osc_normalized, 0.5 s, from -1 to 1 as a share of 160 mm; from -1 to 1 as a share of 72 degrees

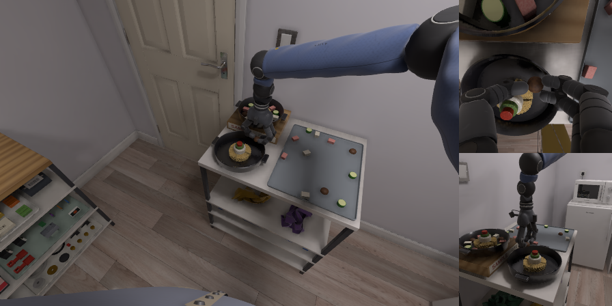R 819 125 73, -1 -1 -100, -18 -98 1, 20, tips 0 -24 159, 15 20 160, -15 18 160. Camera 133 23 741, 63 22 -75, 32 -95 0

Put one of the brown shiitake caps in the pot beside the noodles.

[0.135, 0.318, -0.048, 0.002, 0.004, -0.044, 0.93, 0.000, 0.000, 0.000, 0.000, 0.000, 0.000, 0.000, 0.000, 0.000]
